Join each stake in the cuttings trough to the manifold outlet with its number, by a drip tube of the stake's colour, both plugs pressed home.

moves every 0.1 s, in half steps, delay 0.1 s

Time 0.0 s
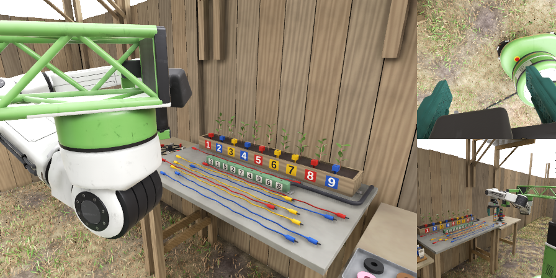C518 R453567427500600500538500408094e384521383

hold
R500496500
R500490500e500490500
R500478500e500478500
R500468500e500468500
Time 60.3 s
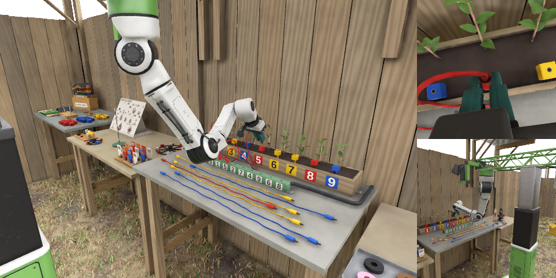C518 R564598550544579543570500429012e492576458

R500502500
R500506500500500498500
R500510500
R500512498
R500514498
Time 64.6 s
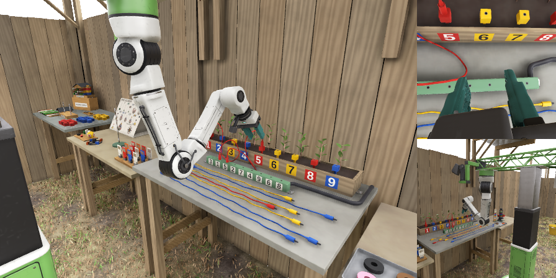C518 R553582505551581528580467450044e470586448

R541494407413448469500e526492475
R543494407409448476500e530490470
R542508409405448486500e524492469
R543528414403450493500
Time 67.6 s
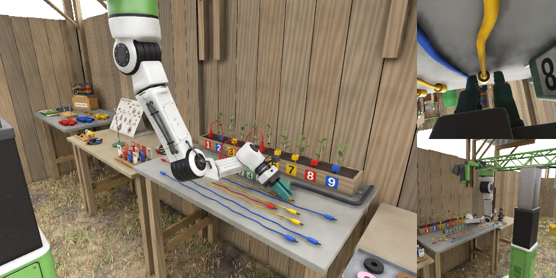C518 R576631466564561453559500581019e482581434

hold
R500500500502502500481
hold
R500500500500500500500
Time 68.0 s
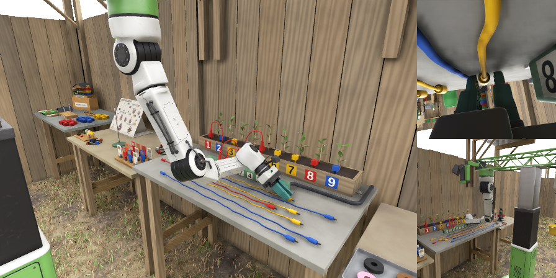C518 R576631466564561453559500580019e482581434

hold
hold
hold
hold
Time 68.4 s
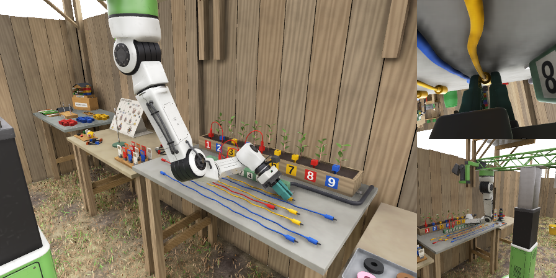C518 R576631466564561453559500580012e482581434

hold
R500484500e495502503
R498466501
R495436505
R489410510502502500500
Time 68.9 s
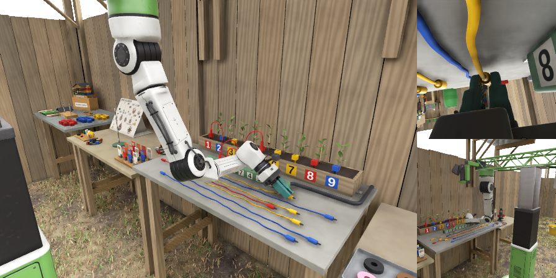C518 R576627466564561453559500580012e481581434

R479396518509504498500e496502499
R468400529518506494500e488506507
R460426540531512491500e475512519
R452454548544518488500e458520529
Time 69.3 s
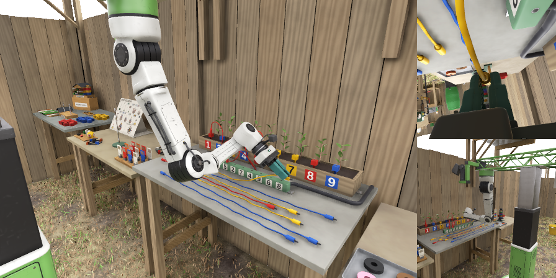C518 R572608470564564456561493579011e480582434

R444482554557524487500e435526540
R439496557566528489500e414528551
R441504558572532492500e400526567
R442504560573536495500e386518590
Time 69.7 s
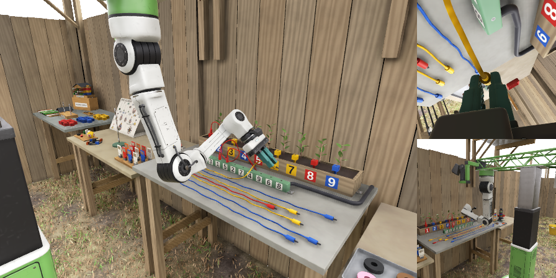C518 R561602481564572473570460559012e467587442

R441504560574538499500e382506606
R438506561575540505500e384492608
R440504562574542509500e398480601
R440504564573542513500e408470591
